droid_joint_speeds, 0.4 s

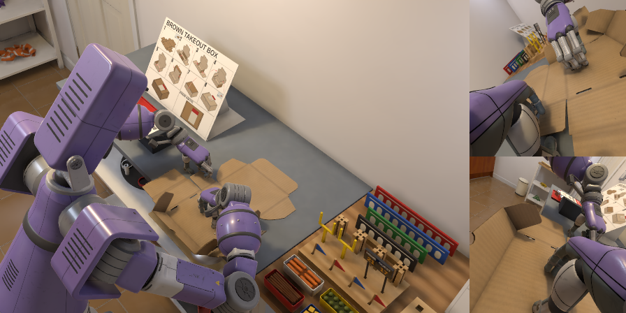R joints 67 34 -59 102 76 -66 -26, 431 -12 19, -7 5 -100, 18 98 3, 52, tips 15 13 125, 21 80 125, 4 80 125, -12 81 122. L joints 66 48 -55 86 97 -53 -52, 520 156 7, 6 -16 -98, -36 92 -17, 25, tips 17 -19 106, 16 -75 108, 6 -44 74, -10 -41 66. Torso joints 469. Base. Camera -172 -847 1272, 46 55 -69, 77 -63 1

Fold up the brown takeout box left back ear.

[0.00, 0.00, 0.00, 0.00, 0.00, 0.00, 0.00, 0.62, 0.000, 0.000, 0.000, 0.000, 0.000, 0.000, 0.000, 0.000, 0.000, 0.000, 0.000, 0.000, -0.01, -0.01, 0.05, 0.10, 0.02, 0.05, 0.06, 0.73, 0.000, 0.000, 0.000, 0.000, 0.000, 0.000, 0.000, 0.000, 0.000, 0.000, 0.000, 0.000, 0.000, 0.000, 0.000, 0.000]
